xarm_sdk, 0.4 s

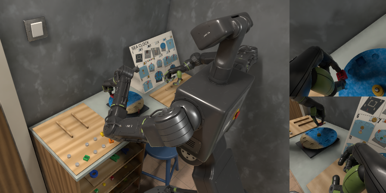R 375 -345 95, -20 61 -77, 91 40 9, 13, tips 17 27 107, 17 67 108, 6 43 74, -10 40 66, -21 39 60. L 558 -46 79, 0 0 -100, -100 4 0, 9, tips 15 -30 124, 16 -61 125, 7 -45 63, -10 -42 56, -22 -42 51. Base. Camera -164 679 864, 45 -65 -61, -77 -63 9
right.set_servo_cartesian([375.0, -345.2, 95.3, 173.6, -39.6, 117.8])
right.set_gripper_position(115)
right.move_thumb(16.9, 27.1, 106.5)
right.move_index(17.3, 66.8, 108.0)
right.move_middle(6.5, 43.4, 74.4)
right.move_ring(-9.9, 40.1, 66.1)
right.move_little(-21.5, 38.7, 59.9)
left.set_servo_cartesian([558.3, -46.0, 78.7, -179.9, -0.1, -92.4])
left.set_gripper_position(75)
left.move_thumb(15.4, -29.7, 123.9)
left.move_index(15.7, -61.4, 125.2)
left.move_middle(6.9, -44.9, 63.4)
left.move_ring(-9.6, -42.0, 55.9)
left.move_little(-21.8, -41.7, 50.8)
base.move(0.0, 0.0, 0.0)

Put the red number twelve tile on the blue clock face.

right.set_servo_cartesian([374.9, -345.2, 95.7, 173.6, -39.6, 117.8])
right.set_gripper_position(121)
right.move_thumb(17.0, 26.9, 106.6)
right.move_index(18.1, 66.5, 107.9)
right.move_middle(5.7, 43.8, 74.0)
right.move_ring(-10.0, 40.1, 65.9)
right.move_little(-21.2, 38.6, 60.0)
left.set_servo_cartesian([578.3, -101.0, 63.1, -179.5, -0.5, -93.2])
left.set_gripper_position(0)
left.move_thumb(16.8, -42.3, 120.2)
left.move_index(17.3, -49.4, 121.2)
left.move_middle(6.9, -44.9, 63.3)
left.move_ring(-9.7, -41.8, 56.1)
left.move_little(-21.4, -41.3, 51.2)
base.move(-0.1, 0.0, 0.0)
